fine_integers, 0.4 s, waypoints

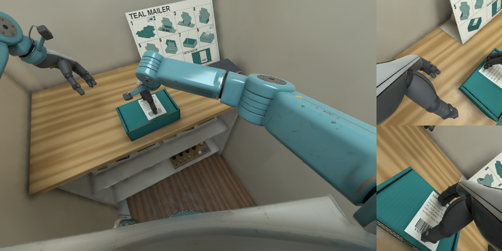R 551 82 927, -10 -4 -99, 91 39 -11, 78, tips 15 -1 124, 21 94 125, 4 88 126. L 577 279 1015, -38 -41 -83, -90 -5 44, 87, tips 15 4 124, 21 -98 126, 5 -98 125. Base. Head -8 57. Camera 122 -10 1395, 55 -8 -83, -14 -99 0
55101,8238,92685,-16960,-25692,1386,7765,1497,-118,12448,2109,9449,12528,418,8845,12566,57688,27855,101533,19279,-16607,-279,8712,1497,412,12411,2100,-9796,12570,455,-9804,12523,0,0,0,-1374,9871

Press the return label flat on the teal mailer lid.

52419,7095,91685,-16987,-25623,1488,8369,1505,-107,12451,2153,9468,12514,400,10160,12526,57687,27844,101463,19271,-16598,-281,8639,1511,439,12407,2095,-9793,12572,456,-9834,12592,15,-31,2,-1344,9871
